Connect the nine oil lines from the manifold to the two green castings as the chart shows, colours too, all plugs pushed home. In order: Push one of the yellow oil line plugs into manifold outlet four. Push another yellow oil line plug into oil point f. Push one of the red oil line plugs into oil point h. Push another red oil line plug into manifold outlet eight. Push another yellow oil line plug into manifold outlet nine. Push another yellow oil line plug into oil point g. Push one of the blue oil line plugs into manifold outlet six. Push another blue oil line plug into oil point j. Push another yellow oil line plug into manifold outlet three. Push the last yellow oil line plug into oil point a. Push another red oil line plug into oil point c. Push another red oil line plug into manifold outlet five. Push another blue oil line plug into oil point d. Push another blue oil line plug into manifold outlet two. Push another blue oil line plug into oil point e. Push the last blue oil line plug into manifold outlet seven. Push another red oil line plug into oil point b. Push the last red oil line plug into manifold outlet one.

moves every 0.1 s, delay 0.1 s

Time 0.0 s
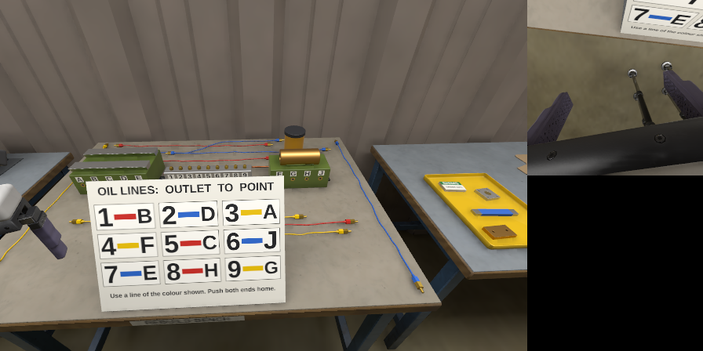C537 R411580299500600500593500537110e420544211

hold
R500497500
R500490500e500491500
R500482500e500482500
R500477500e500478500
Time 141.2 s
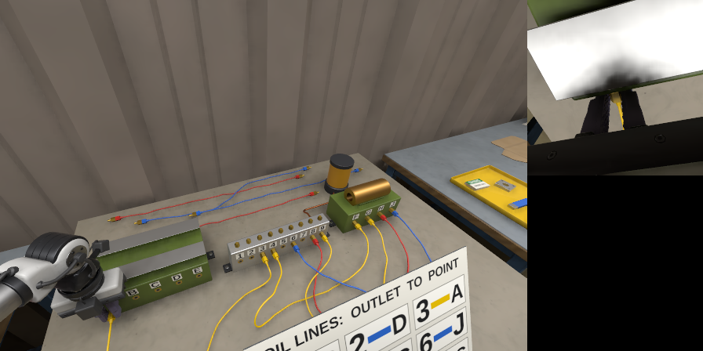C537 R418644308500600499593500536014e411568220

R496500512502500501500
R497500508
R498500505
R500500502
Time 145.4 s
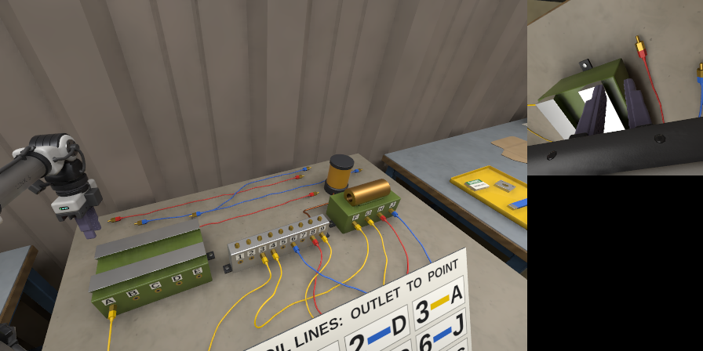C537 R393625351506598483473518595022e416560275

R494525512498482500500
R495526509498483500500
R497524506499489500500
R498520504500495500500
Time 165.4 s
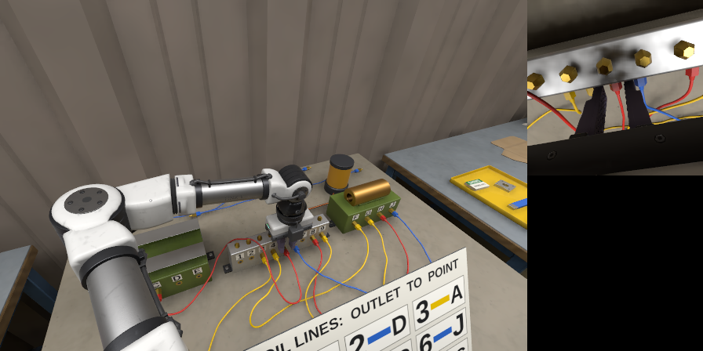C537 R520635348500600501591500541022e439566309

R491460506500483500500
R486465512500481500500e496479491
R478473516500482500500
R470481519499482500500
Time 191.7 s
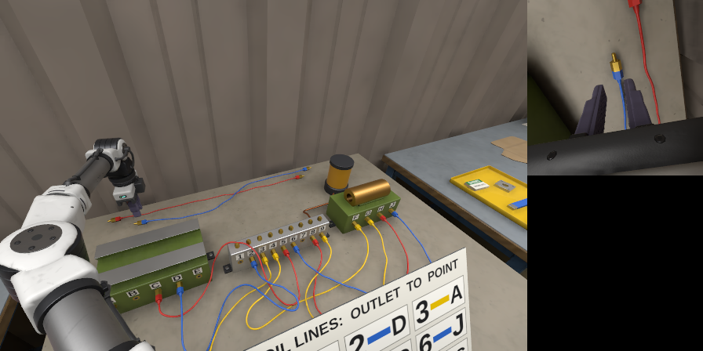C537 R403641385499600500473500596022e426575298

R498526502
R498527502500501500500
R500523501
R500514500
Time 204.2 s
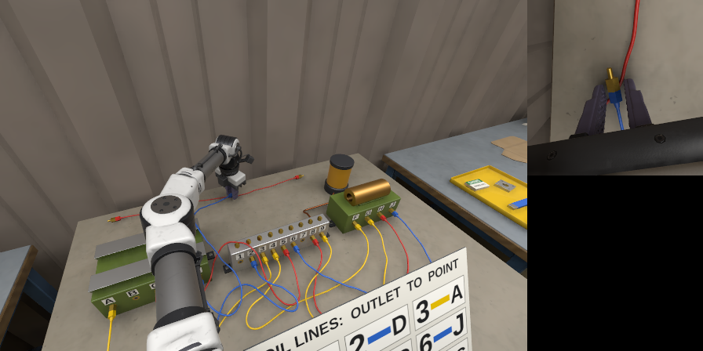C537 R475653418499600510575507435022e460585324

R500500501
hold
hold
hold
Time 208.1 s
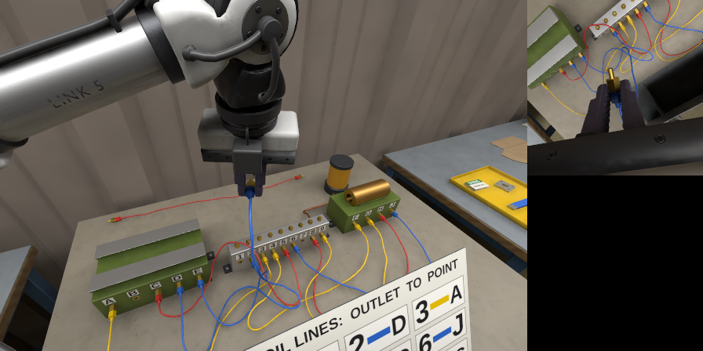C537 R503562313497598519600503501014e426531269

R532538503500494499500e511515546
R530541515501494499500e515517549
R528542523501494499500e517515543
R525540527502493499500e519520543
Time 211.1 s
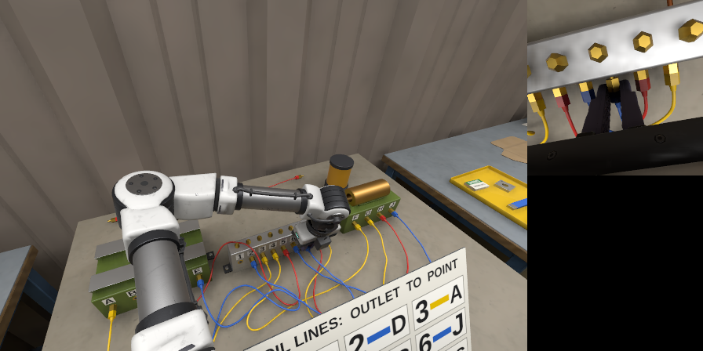C537 R535644354490597523593500537013e454569321

R495500511
R496501509
R498500504
R500500501
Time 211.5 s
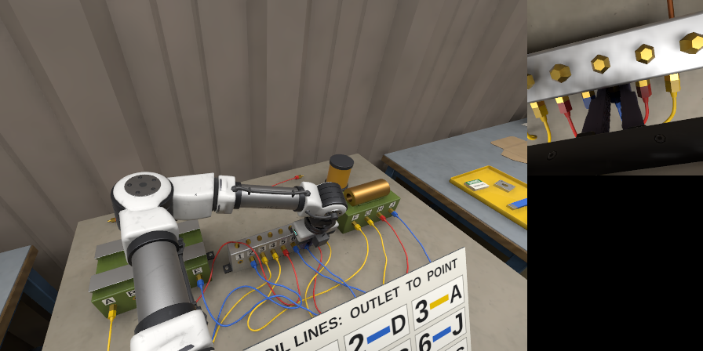C537 R535644355491597523593500537013e454570321

R501500497
hold
hold
R500500498499500500510
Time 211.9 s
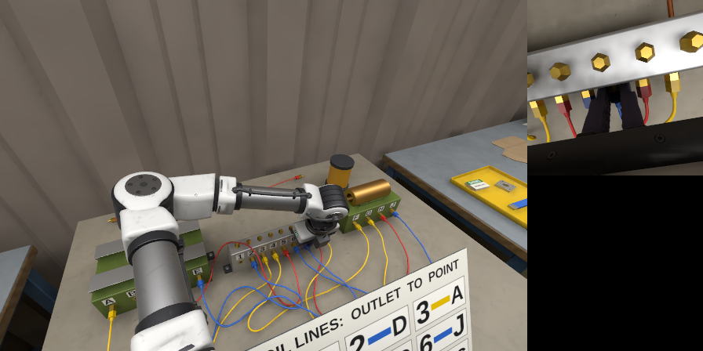C537 R535644355490596525593500537013e454569321

R500500499
hold
hold
hold
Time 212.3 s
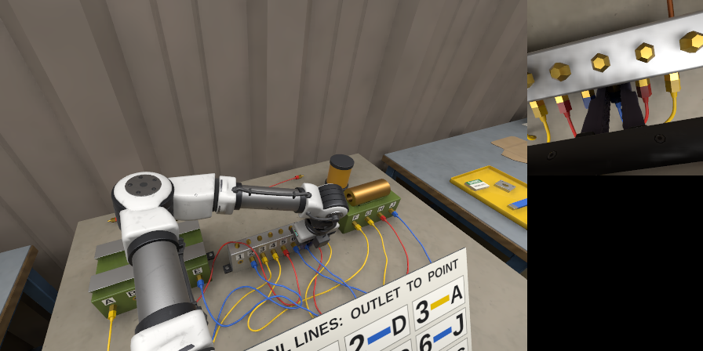C537 R535644355490597524593500537023e454569321

hold
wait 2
R500488499e501491499
R500473497500499500500e500482497
R497459498500495499500e497478494
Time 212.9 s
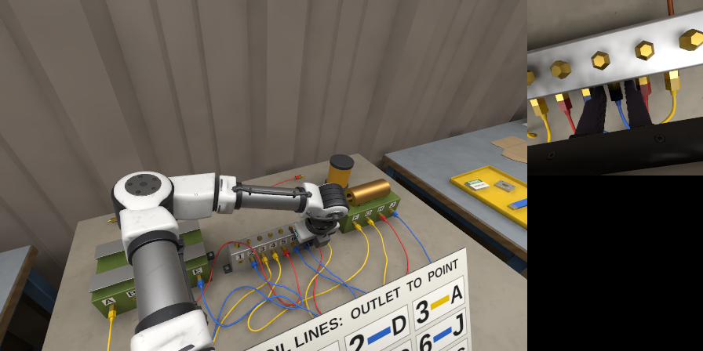C537 R535641354490597524593500537023e454566320

R493453501500491498500e493478491
R482456504499489498500e487480487
R470464507499488498500
R459475509500487498500
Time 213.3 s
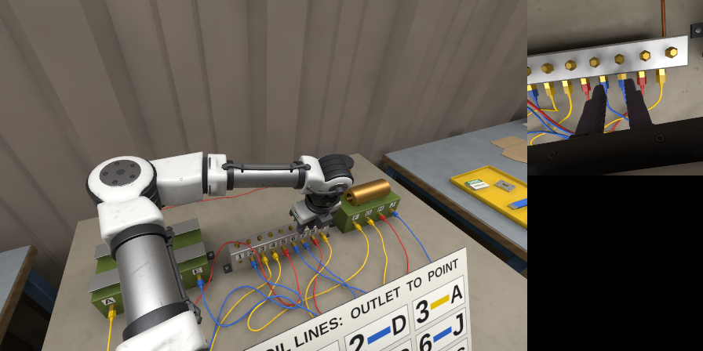C537 R527620356490597522586498552023e448557314

R451484510500487498500
R447490510500487498500e468497471
R446494510500487498500e470497470
R446496510500487498500
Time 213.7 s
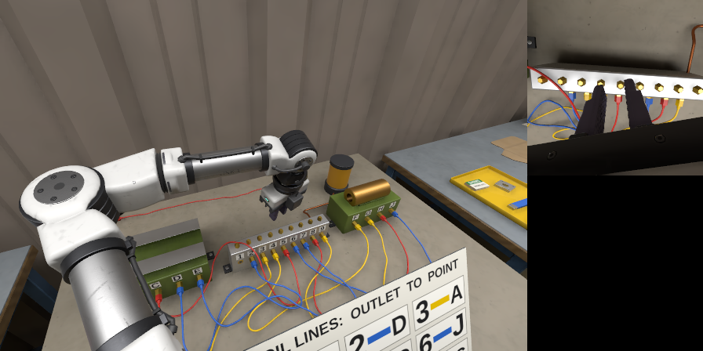C537 R508615359489597520575495566023e434556302

R446498510500487498500
R446500509501487498500
R446500509501487498500e480503473
R446500510501487498500e484501476
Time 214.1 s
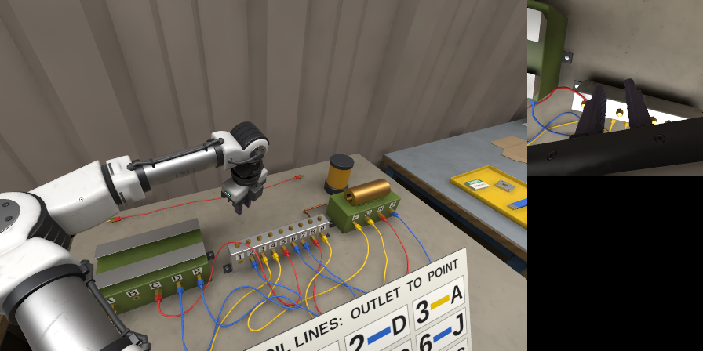C537 R485615364489598518561492579023e424559290

R446500510501487499500e486503478
R445501509501487499500e488505480
R445500509501487498500e489505481
R446499510501487498500e492504486
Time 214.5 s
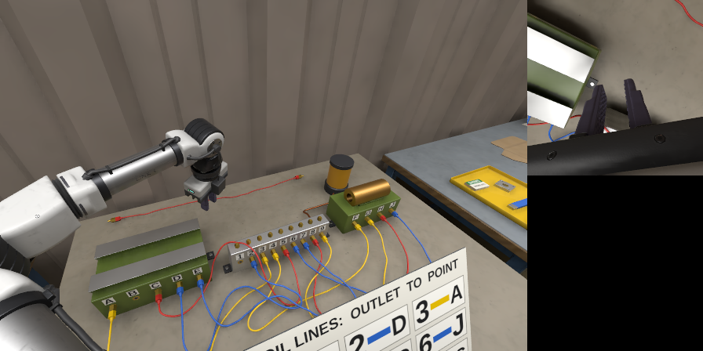C537 R461615368488598517544490589023e418560281

R447500510501486498500e493504487
R446500510501486499500e495505491
R446500510502487499500e496505493
R446501509502487499500e497505495
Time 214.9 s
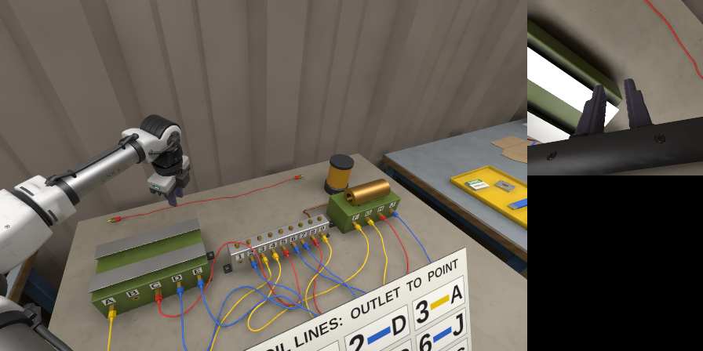C537 R437614373488598516525487596023e416563277

R446502509502487499500e498506498
R446504511502487499500e500506503
R446507512502487499500e502506508
R448511512502487499500
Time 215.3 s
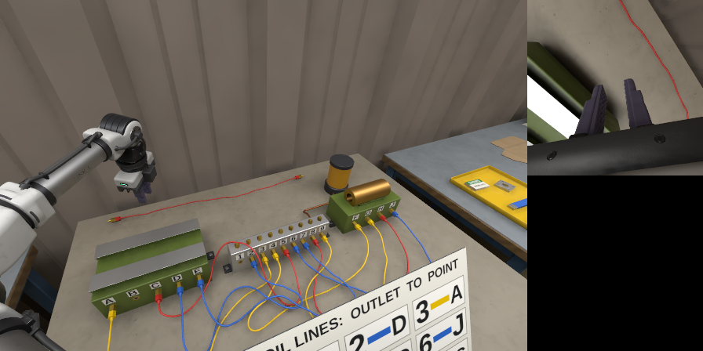C537 R413616377487598516505484599023e416565278

R450516512502487499500
R452521513503487500500
R455527514503486500500
R461533514502487500500
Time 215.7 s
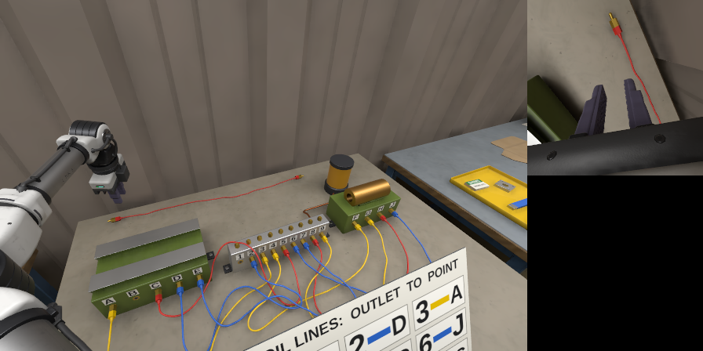C537 R392623382486598516485482597023e419572286

R468537514502488500500e515519527
R479533511502492500500e512516521
R488524507501496501500e510512514
R495513504
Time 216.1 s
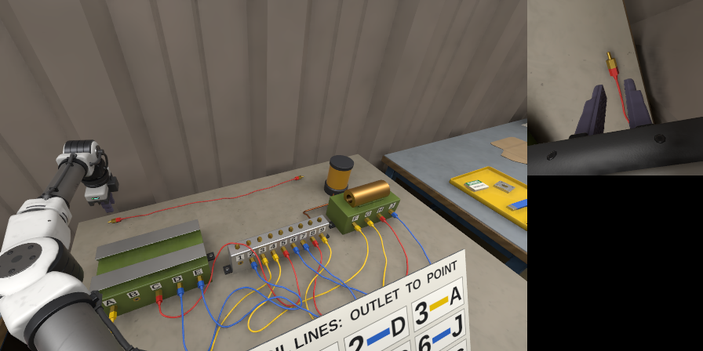C537 R379638387484597516470480593023e425580295

hold
hold
hold
R499509502
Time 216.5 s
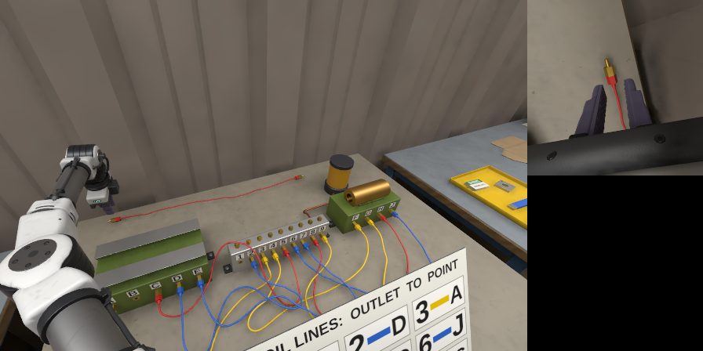C537 R379640388484597516470479593023e425580296

R498519503
R499526503500500501500
R499528502500499501500
R499523500
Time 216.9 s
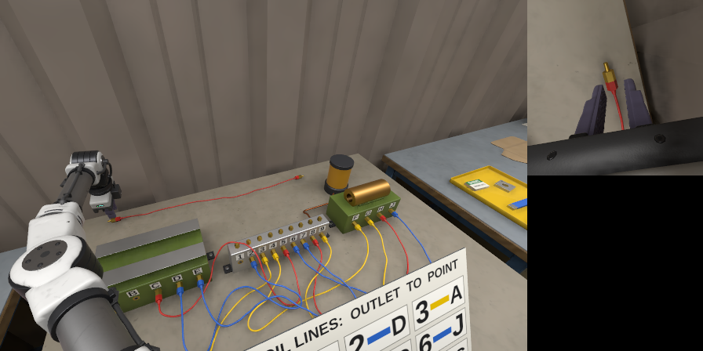C537 R378648389483597516470479593023e427586298

R500515500
R500507500
hold
R500502500500500500477
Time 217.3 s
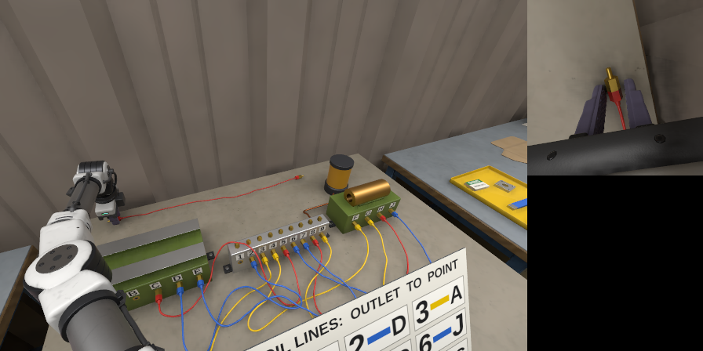C537 R378653389482597516469479593023e428588299

hold
R500503500
hold
hold
R500502501
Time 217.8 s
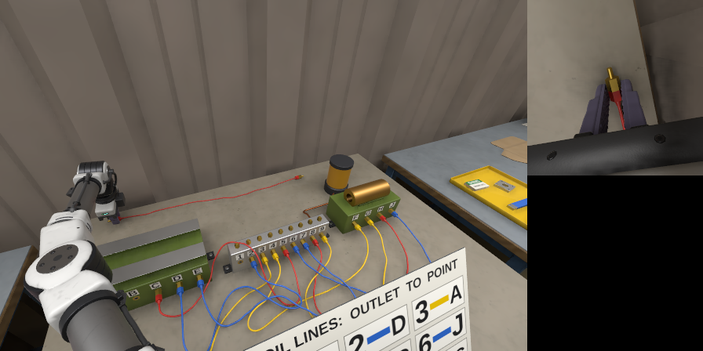C537 R378654389483597516469479593014e428588299

hold
hold
R500489500
R501475499500501500500
R503458497500504500500e490477490
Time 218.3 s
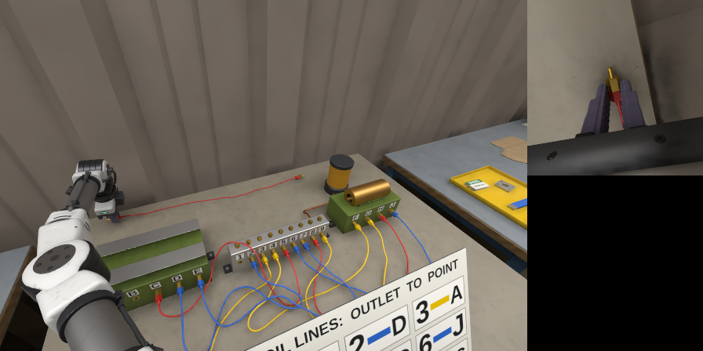C537 R378649389483597516470479593014e427585297

R505449494499508499500e489471487
R507446491498510499500e491469486
R509447489498511499500
R511446488498512499500
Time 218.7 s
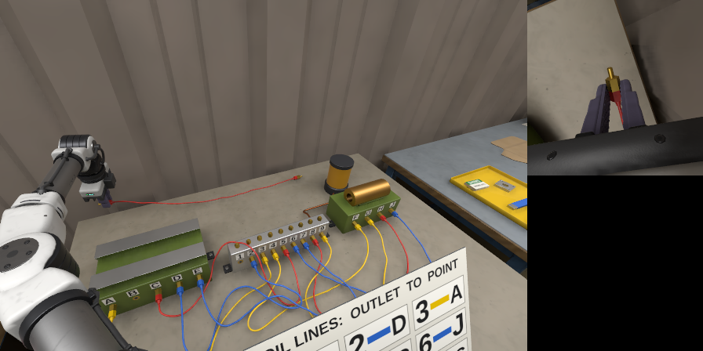C537 R381625385485597517483481597014e422572291

R512445487498512499500
R512448484498511499500
R513450481498511499500e494474482
R514453475498512500500e492473475
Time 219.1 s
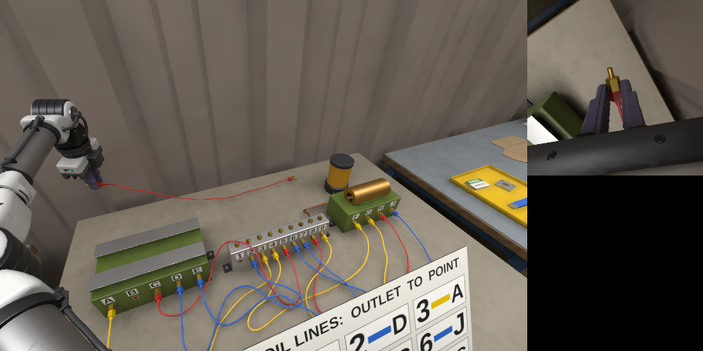C537 R386603378489598517500483599014e419562283

R514457468498512500500e491476468
R514464461498512499500e489483463
R515470456498512499500e489485457
R514478451498512499500e490488451
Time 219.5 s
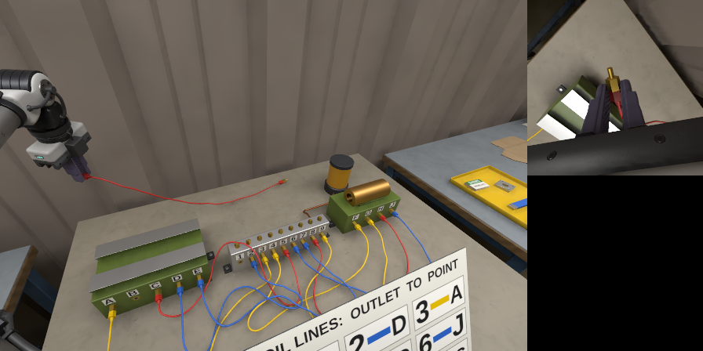C537 R393587362491598516518486597014e415553267

R514483448498512499500
R513488447498512500500
R513493446498512500500e495500450
R512497445498512499500e498502449
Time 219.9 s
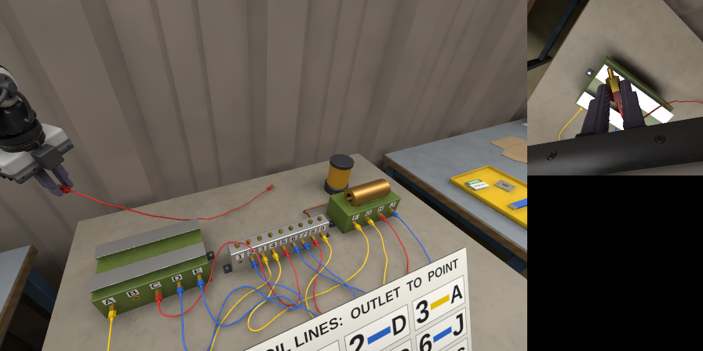C537 R398582339493599515535488593014e412552245

R512498445498512499500e501504449
R511500444498512500500e503508450
R511500444498512500500e506509451
R511501445498511500500e512501449
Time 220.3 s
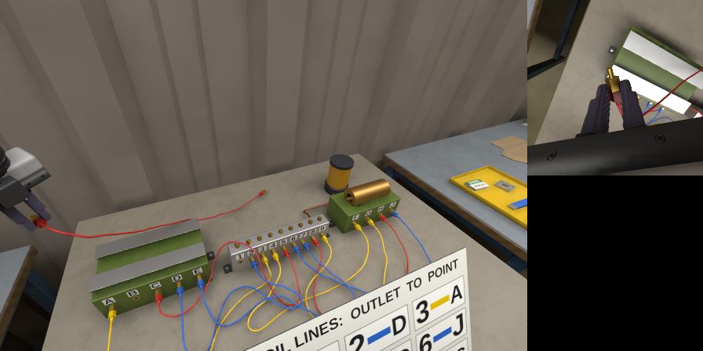C537 R403581316495599514551490585014e413554222

R512502445498511500500e518496447
R515504445498512500500e519503449
R517507447498512500500e523504450
R520514454498512500500e525502455
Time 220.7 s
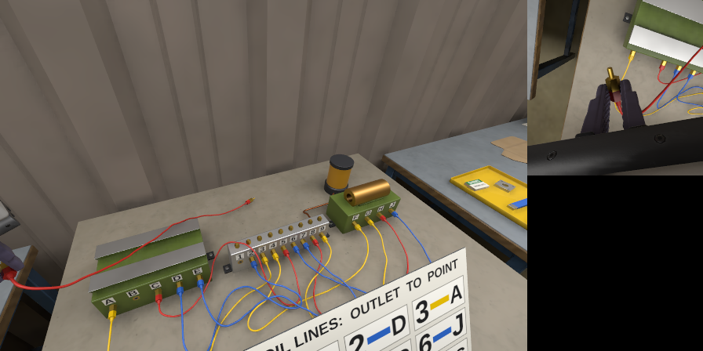C537 R409583292496599513565493576014e422555200

R523521464498511500500e521509462
R525527484499510500500e509515480
R525533503499510501500e498515497
R524537520499511501500e488511514
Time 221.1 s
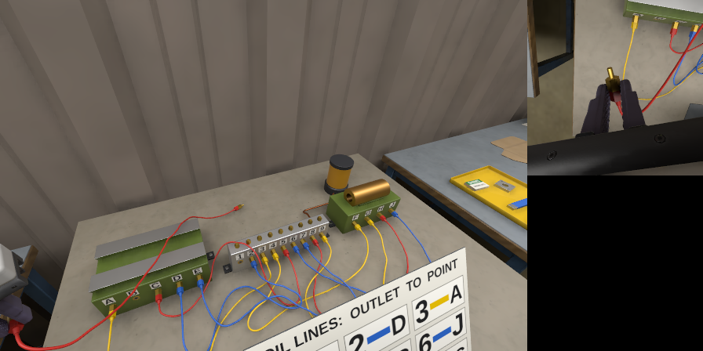C537 R420595284496599511576496564014e426560190

R522538530499512501500
R521539533499512501500
R519541532499512501500
R515544528500512501500
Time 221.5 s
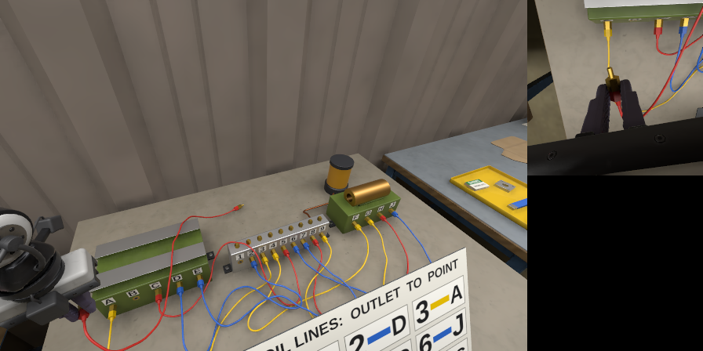C537 R429612297497599510587498550014e417565203

R512548523500511502500
R507551518500509502500
R503552514500506501500
R500546511500503500500
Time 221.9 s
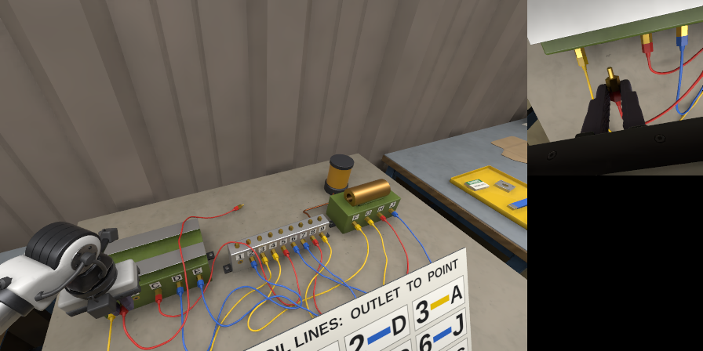C537 R432634306496599510593500538014e412576212

R498536510
R498521506
R499508502
hold
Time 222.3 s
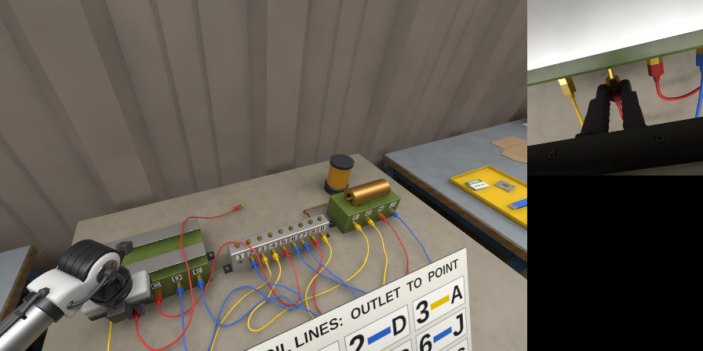C537 R432644309496599510593500537014e411582215

hold
R498499502501500500500
R496498504
R496498506
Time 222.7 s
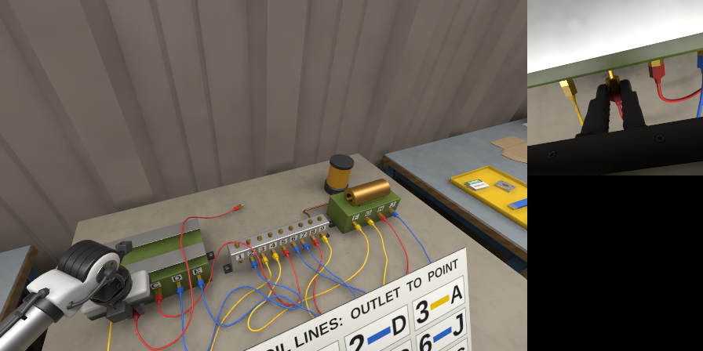C537 R431644310496599511593500537014e411582215

R497499508
R497500509
R496499510501500501500
R496500510
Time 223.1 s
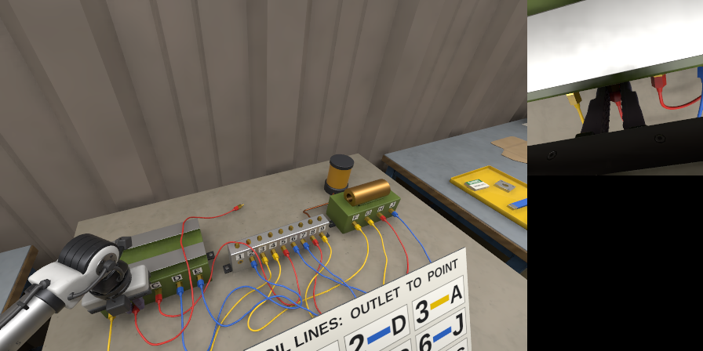C537 R430644312496599510593500537014e410583219

R495500511
R496500508
R498500503
R500500500
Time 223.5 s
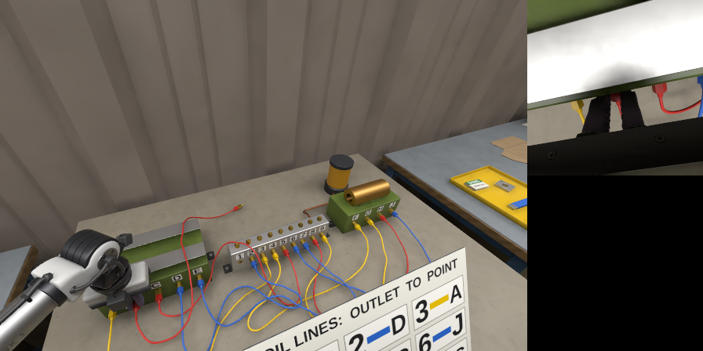C537 R429644314496599509593500536013e410583220

R501500497
R501500496
hold
hold
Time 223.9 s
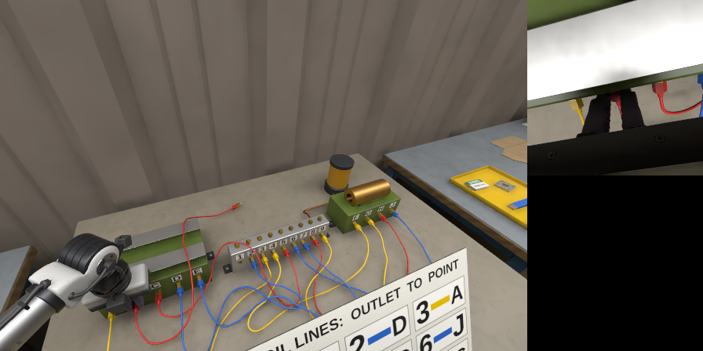C537 R429644313495599512593500537013e411583218

hold
R501500497499500500510
R501500498
hold
R500499499
hold
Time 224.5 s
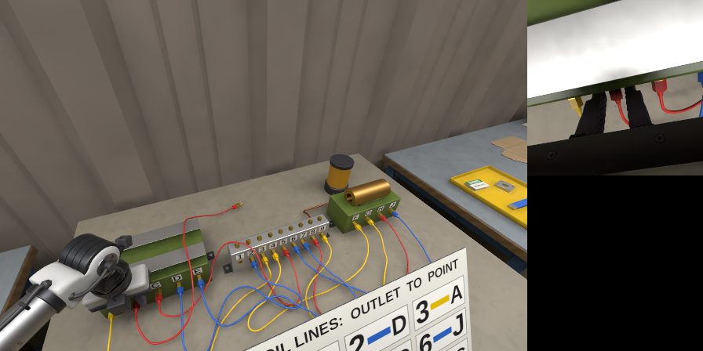C537 R430644313495599511593500536023e411583218

hold
hold
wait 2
R500502500
R500502500500500500477
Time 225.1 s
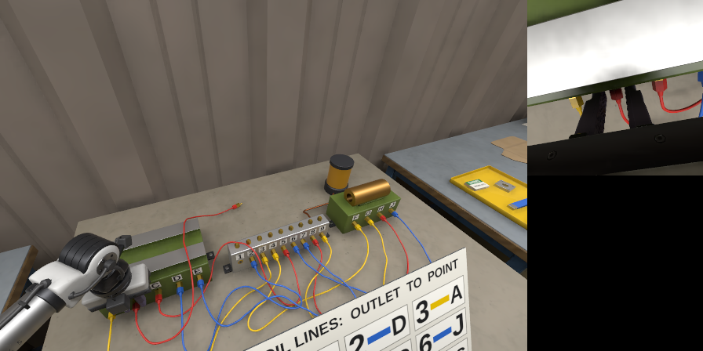C537 R429644313495599511593500537023e410583218

hold
R500501500
hold
hold
